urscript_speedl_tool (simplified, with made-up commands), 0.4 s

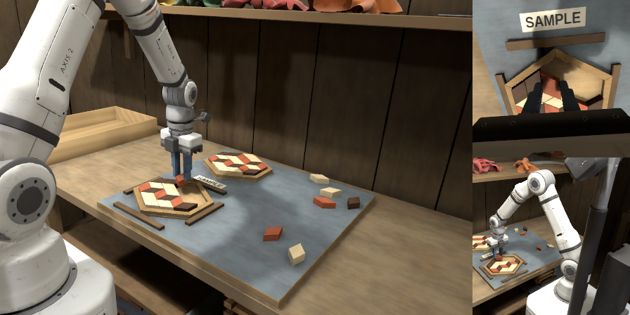R -131 419 909, 0 100 1, 79 0 -61, 29. Base. Camera 495, 2 37 93, 100 -4 0

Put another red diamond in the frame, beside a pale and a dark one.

speedl(in_tool([-0.001, 0.000, 0.005, 0.00, 0.00, 0.00]), a=5)
rq_move(255)
set_base([0.000, 0.000, 0.000])
